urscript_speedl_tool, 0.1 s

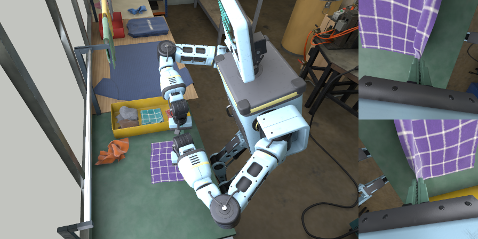R 26 996 772, 6 100 0, -100 6 -8, 2. L 43 996 577, 7 100 1, 99 -7 8, 2. Base. Camera 1086, 1 75 66, 100 -2 0

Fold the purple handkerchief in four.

speedl(in_tool([-0.005, 0.100, -0.013, 0.17, -0.01, 0.00]), a=5) # right
rq_move(255) # right
speedl(in_tool([-0.006, -0.102, -0.015, -0.17, 0.00, 0.01]), a=5) # left
rq_move(255) # left
set_base([0.000, 0.000, 0.00])
